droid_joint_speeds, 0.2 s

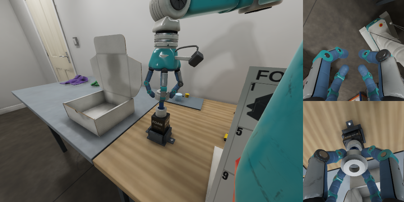R joints 73 84 -75 137 -90 77 -151, 319 -298 171, 1 1 -100, 77 64 1, 40, tips 0 -26 123, 27 0 123, 0 27 123, -26 0 123. L joints 94 61 -77 111 -76 87 -12, 420 200 258, -1 0 -100, 16 -99 0, 30, tips 0 21 123, 21 0 123, 0 -22 123, -21 0 123. Torso joints 468. Base. Head -46 26. Camera 141 -66 292, 63 -64 -44, -72 -70 0

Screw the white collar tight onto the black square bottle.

[-0.14, -0.09, -0.07, -0.02, -0.16, -0.09, 0.04, 0.81, 0.000, 0.000, 0.000, 0.000, 0.000, 0.000, 0.000, 0.000, 0.000, 0.000, 0.000, 0.000, 0.00, 0.00, 0.00, 0.00, 0.00, 0.00, 0.00, 0.76, 0.000, 0.000, 0.000, 0.000, 0.000, 0.000, 0.000, 0.000, 0.000, 0.000, 0.000, 0.000, 0.000, 0.000, 0.000, 0.00, 0.00, 0.00]
